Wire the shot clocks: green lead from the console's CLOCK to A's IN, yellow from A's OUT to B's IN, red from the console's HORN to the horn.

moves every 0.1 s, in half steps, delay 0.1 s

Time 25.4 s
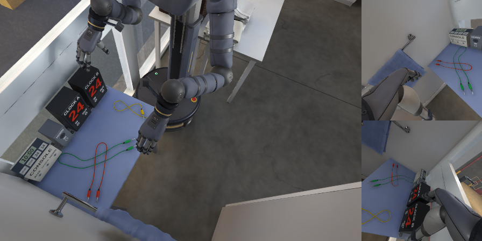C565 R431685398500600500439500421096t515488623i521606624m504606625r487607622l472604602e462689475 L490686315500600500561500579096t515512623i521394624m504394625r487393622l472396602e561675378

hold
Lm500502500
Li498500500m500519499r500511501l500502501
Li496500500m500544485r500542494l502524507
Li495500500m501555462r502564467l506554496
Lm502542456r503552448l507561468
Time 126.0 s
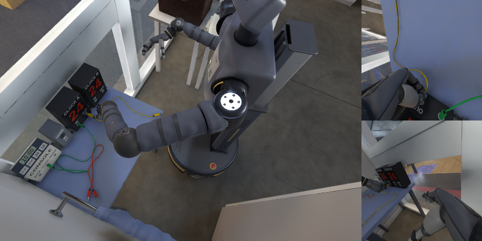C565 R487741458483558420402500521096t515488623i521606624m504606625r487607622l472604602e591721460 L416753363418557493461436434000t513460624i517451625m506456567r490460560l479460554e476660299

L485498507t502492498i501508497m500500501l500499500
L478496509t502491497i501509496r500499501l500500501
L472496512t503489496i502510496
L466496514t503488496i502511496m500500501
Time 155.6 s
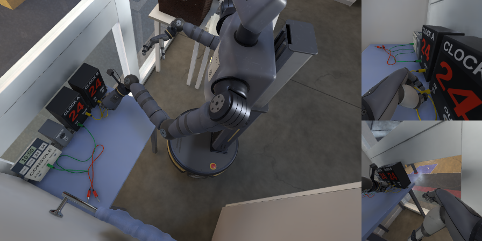C565 R487741458483558420402500521096t515488623i521606624m504606625r487607622l472604602e591721460 L421752384440575526539499592000t517462624i516443625m507455563r490457556l478459551e511715333

L497500502
L495500503
hold
hold
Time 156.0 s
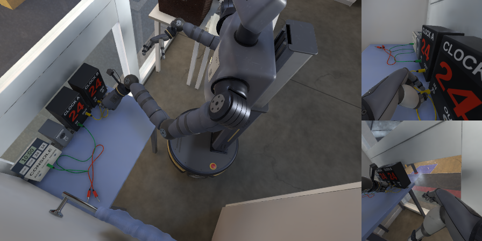C565 R487741458483558420402500521096t515488623i521606624m504606625r487607622l472604602e591721460 L421752384440575526539499592000t516462624i516443625m507455563r490457556l478459551e511715333

L497500502
hold
Lt503483493i504518492
Lt501494498i501506498
Lt500501500i499499500
Lt500502500i497497500
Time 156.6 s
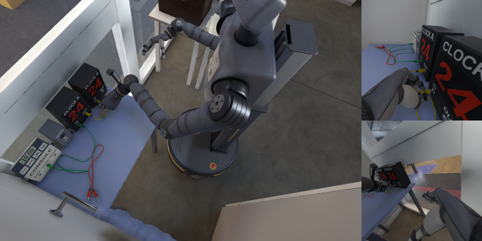C565 R487741458483558420402500521096t515488623i521606624m504606625r487607622l472604602e591721460 L421752384439575526539499592000t516463624i517442625m507455563r490457556l478459551e511715333

Lt500503500i498497500
Lt500504500i499497500
Li500497500
hold
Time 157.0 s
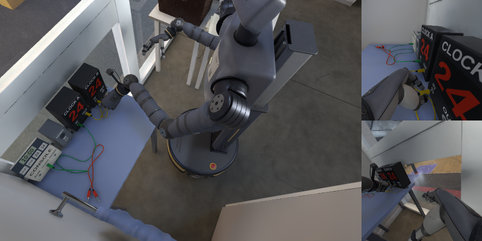C565 R487741458483558420402500521096t515488623i521606624m504606625r487607622l472604602e591721460 L420752384440575526539499592005t516467624i515438625m507455563r490457556l478459551e511715333

Lt500502500i500499500m500500502r500502502l500500501
Lm500500504r500501503l501503503
L502500499t499502501m500501504r500502507l501502505
L508502495m499501507l501501503
L514502489r500501503l500500502
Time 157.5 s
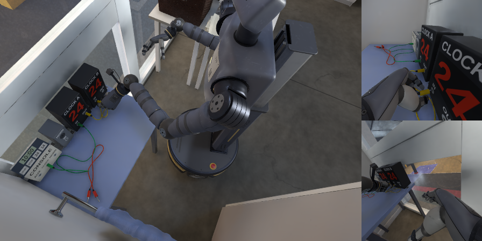C565 R487741458483558420402500521096t515488623i521606624m504606625r487607622l472604602e591721460 L421752384440575526539499592008t516469624i515437625m507456567r490459561l478461555e511715333

L519502488m500500505r500500502l500500502
L519504488m500500502r500500502
Lm500500502
L503500498m500500502r500500502l501500502
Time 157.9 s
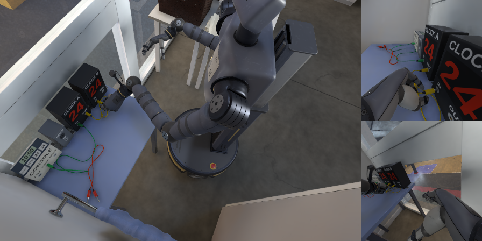C565 R487741458483558420402500521096t515488623i521606624m504606625r487607622l472604602e591721460 L424753382439575526539499592008t515470625i515437625m506457572r490459564l478461557e514717330

hold
hold
Lt500495500i500504500l500500501
Lt500494500
L498500501t500494500i501505500
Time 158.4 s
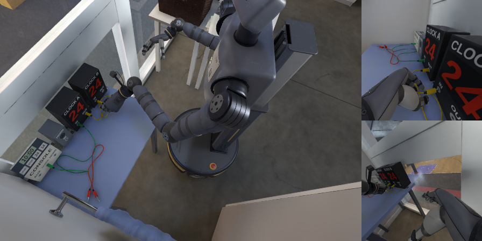C565 R487741458483558420402500521096t515488623i521606624m504606625r487607622l472604602e591721460 L424753382439575526539499592007t515469625i515438625m507457574r490459566l479461559e514717330

Lt500494500i501505500
Lt500495500i501505500
Lt500494500i500505500
Lt500497499i500502500
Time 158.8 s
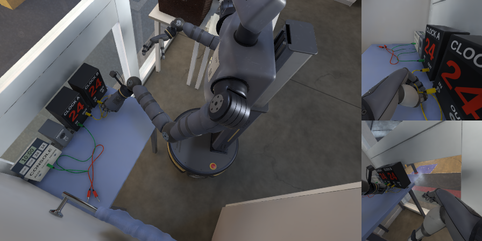C565 R487741458483558420402500521096t515488623i521606624m504606625r487607622l472604602e591721460 L424753382440575526539499592000t515462625i516443626m507457574r490459566l479461560e513717330

Lt501484495i502514495m500500499r500500499l500500499
L499502498t503472488i505525488m500500497r500500497l501500497
Lt505465482i507532482
Lt504466483m500500497r500500497l501499497
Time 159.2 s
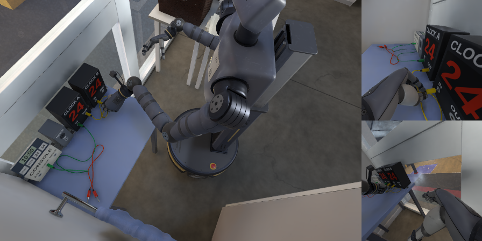C565 R487741458483558420402500521096t515488623i521606624m504606625r487607622l472604602e591721460 L424753382439575526539499592000t515460625i516445626m507457573r490459565l479461558e513717330

L497502499t504468485i506529485m500500497r500500497l501500497
L492508503t502476489i504521489m500500497
L487506506t503478490i504519491m500500497r500500497l500500498
L480508510t502483493i503515493m500500497
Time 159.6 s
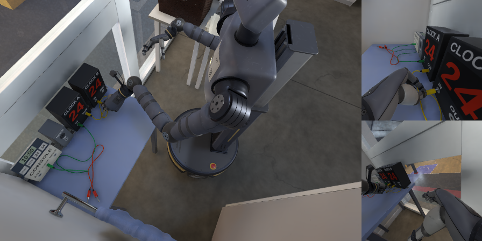C565 R487741458482558420402500521096t515488623i521606624m504606625r487607622l472604602e591721460 L424751382439575526539499592000t514456624i517449625m507457569r491459561l480461554e513717331

L475508513t502489496i502510496m500499498r499499498l500499499e479486515
L470508516t502493497i501508497m500499500r499499500l500499500
L470510516t504492497i502509497m500500501l500499501
L473514514t508492498i502511496r500500501
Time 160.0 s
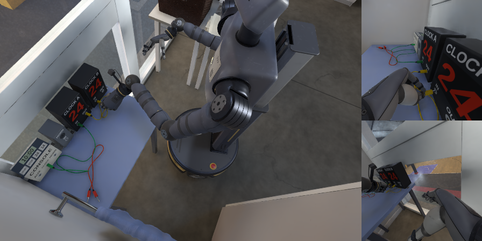C565 R487740458482558420402500521096t515488623i521606624m504606625r487607622l472604602e591721460 L422751384439575526539500592000t507454622i516445626m507456567r490459559l479460553e510715333

Lt510491498i502513495r500500501l500500501
L482516509t511491498i502515494
L490518499t512490498i503516494
L497518492t512489497i503517493
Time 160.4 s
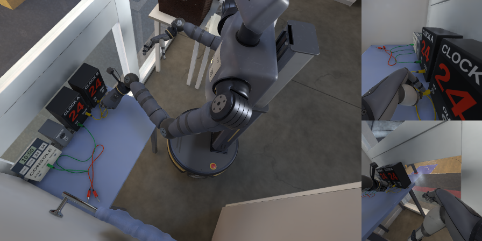C565 R487740458482558420402500521096t515488623i521606624m504606625r487607622l472604602e591721460 L421750384439575525538500592000t504453621i516445626m507456568r490459560l478460555e510715334

L499518494t512488496i503518492r500500499
L493516497t510486495i502518492
Lt509485494i501519491m500500499l501500499
Li497509495
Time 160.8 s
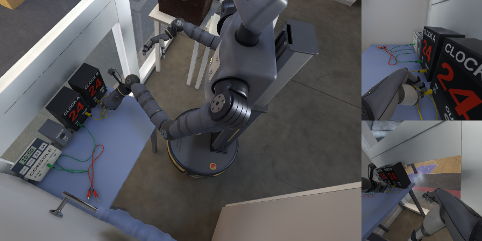C565 R487741458482558420402500521096t515488623i521606624m504606625r487607622l472604602e591721460 L423751384439575526539499592000t509453622i523454623m507456568r490459560l478460555e511716332

Lt507490496i498501499
L495506492t507493498i499500500
L506496494t506504501i498493503m500500502r500500502l500500502
L511494491t506515503i497482505m500500505r500501505
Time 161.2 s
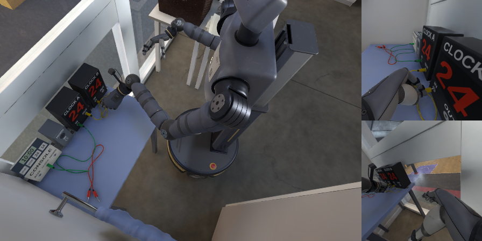C565 R487741458482558420402500521096t515488623i521606624m504606625r487607622l472604602e591721460 L423751384440575527539499592000t509450621i519459620m507456567r490459560l479460554e511716332

L509496485t505519504i496478505r500500504l500501505
L504496488m500500505r500499503
Lt506513503r500500502
L500500500t503504500
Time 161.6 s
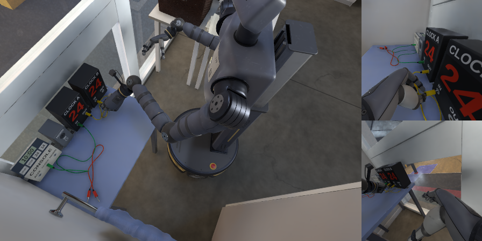C565 R487741458483558420402500521096t515488623i521606624m504606625r487607622l472604602e591721460 L424750382440575526539499592005t513467624i515438625m507456573r490459564l479461559e513717330

Li500499500
hold
Lr500500501
hold
hold
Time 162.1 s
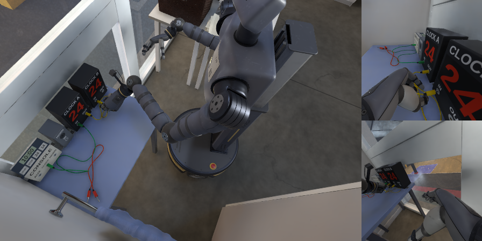C565 R487741458483558420402500521096t515488623i521606624m504606625r487607622l472604602e591721460 L424750382440575526539499592008t515469624i515437625m507456574r490460566l479461559e513717330

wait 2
L500504500
L498510501
L498514501
L498512501
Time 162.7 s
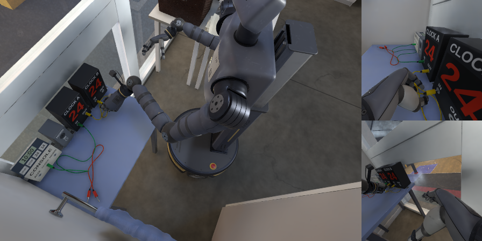C565 R487741458483558420402500521096t515488623i521606624m504606625r487607622l472604602e591721460 L424752382439575526539499592008t515469624i515437625m507456574r490460566l479461559e513717330

L500508500
hold
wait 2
Lt500496500i501505500
hold
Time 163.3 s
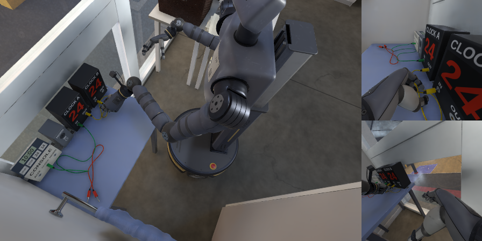C565 R487741458483558420402500521096t515488623i521606624m504606625r487607622l472604602e591721460 L424753382440575526539499592007t515469624i516437625m507456574r490460566l479461559e513717330

Li501505500
Lt500497500i500505500
Lt500497500i500505500
Lt500497500i500505500
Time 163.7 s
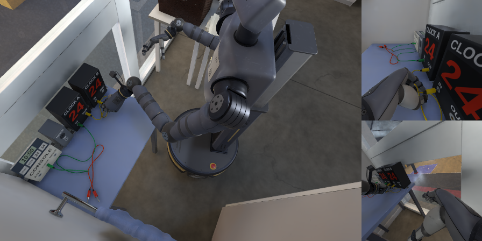C565 R487741458483558420402500521096t515488623i521606624m504606625r487607622l472604602e591721460 L424753382440575526539499592000t515465624i516443626m507456574r490460566l479461559e513717330

Lt500497500i501505499
Lt500496499i501506498
Lt501483494i503519492m500500498r500500497l500500498
Lt503472487i506529485m500500497
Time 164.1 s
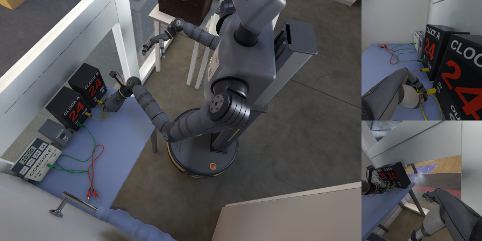C565 R487741458483558420402500521096t515488623i521606624m504606625r487607622l472604602e591721460 L424753382439575526539499592000t515464624i517446626m507456574r490460566l479461559e513717330

Lt504469485i504532482m500500497r500500497l501500497
Lt503470485i500528484m500500497r500500497
Lt504474488i503524487m500500497r500500497l501499498
Lt504479492i503520491m500500497r500500497l500500498
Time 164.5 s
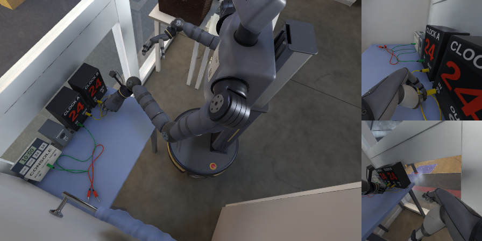C565 R487741458483558420402500521096t515488623i521606624m504606625r487607622l472604602e591721460 L424752382439575526539499592000t513462624i517449625m507456570r490460562l479461556e513717330

Lt503484495i502515494m500500497r500500497l500500498
L499504503t503489497i501509497r500499498l500499499
L496504505t503492498i500506498m499500500r499499500l500499500
L489504509m500500502r499499502l500500502
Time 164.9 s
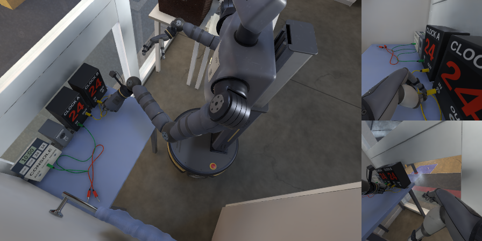C565 R487741458483558420402500521096t515488623i521606624m504606625r487607622l472604602e591721460 L424752382439575526539499592000t513463624i517449626m506456567r490459559l479459554e513717331

L486504508
hold
hold
L498506501t503492498m500500501r500501501l501500501
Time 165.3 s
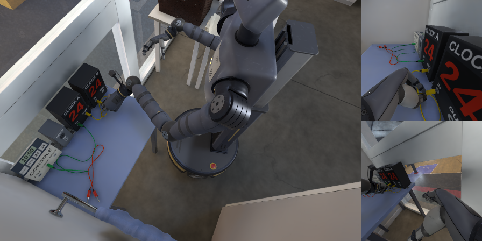C565 R487741458483558420402500521096t515488623i521606624m504606625r487607622l472604602e591721460 L423752382439575526539499592000t513463624i517448626m507456569r490459561l478460556e512716331

L506506499t503495498i501504498m500500502r500500502
Lt502500500i500497500m500501504l501501502
Lt501504500i499492500m500500504r500500502l500501503
L502504499i499492500m500500503r500500502
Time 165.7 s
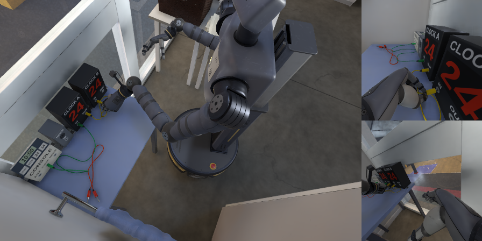C565 R487741458483558420402500521096t515488623i521606624m504606625r487607622l472604602e591721460 L424752382439575526539499592000t514463624i517446626m507457572r490459563l479461557e513717330

Lt501504500i499493499r500500502
Lt500502500i499497500r500500502
Lr500501501
hold
Li500501500
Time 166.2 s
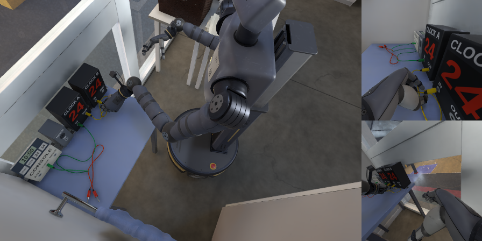C565 R487741458483558420402500521096t515488623i521606624m504606625r487607622l472604602e591721460 L424753382440575526539499592005t515467624i515439626m507456574r490460566l478461559e513717330

Lt500496500i500504500
Lt500495500i500505500
Lt500495500i500505500
L498500501t500495500i501506500
Lt500497500i501506500
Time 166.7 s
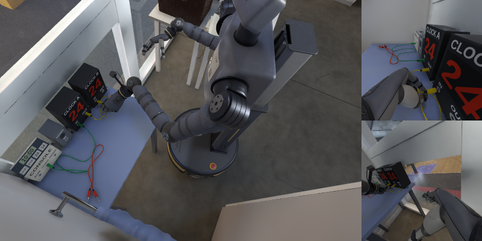C565 R487741458483558420402500521096t515488623i521606624m504606625r487607622l472604602e591721460 L424753382440575526539499592000t515463625i516444626m507456574r490460566l478461559e513717330

L500500500t501497499i501504499
Lt501488496i502513495m500500498r500500498l501500499
Lt502481493i503519492m500500497r500500497l501500497
Lt502478492i504521491m500500497
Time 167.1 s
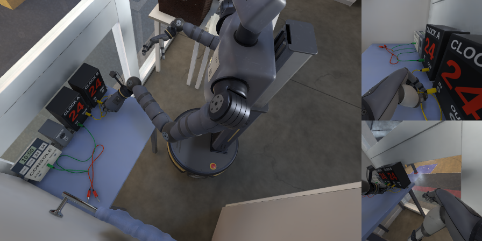C565 R487741458483558420402500521096t515488623i521606624m504606625r487607622l472604602e591721460 L424753382440575526539499592000t515462624i517446626m507456572r490460564l479461558e513717330

Lt502479492m500500497r500500497l501500497
Lm500500497r500500497l501499497
Lm500500497
Lm500500497r500500497l500500498
